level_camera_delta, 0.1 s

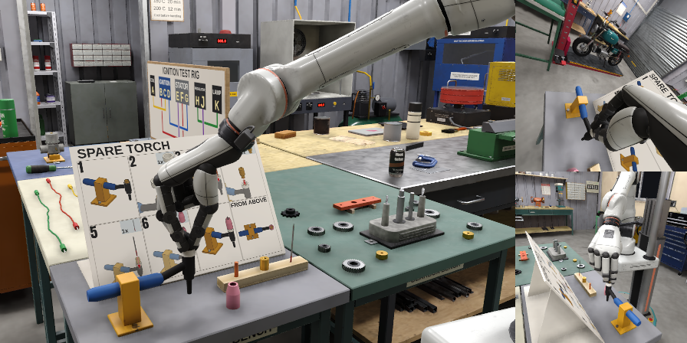R -121 327 777, -2 100 0, -98 -2 18, 0, tips 20 57 176, 34 70 178, 9 68 175, -14 59 81, -31 59 73. Base. Camera 459, 0 25 97, 100 -1 0

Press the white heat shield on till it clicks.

R503509500500500499500t502501498i499507499m500511501r500499506l501498507 B500500500
